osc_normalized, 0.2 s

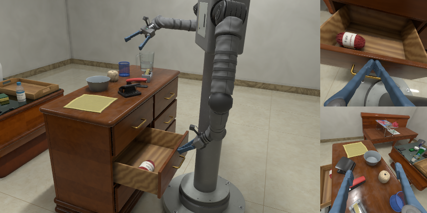R 461 -409 652, 70 50 -51, 68 -69 26, 124. L 192 98 135, 69 -33 -65, -42 -91 2, 0. Camera 426 1413 956, -8 -92 -38, -100 7 2

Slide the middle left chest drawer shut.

[0.000, 0.000, 0.000, 0.000, 0.000, 0.000, -1.00, 0.256, -0.126, 0.000, -0.019, -0.023, 0.016, 1.00]
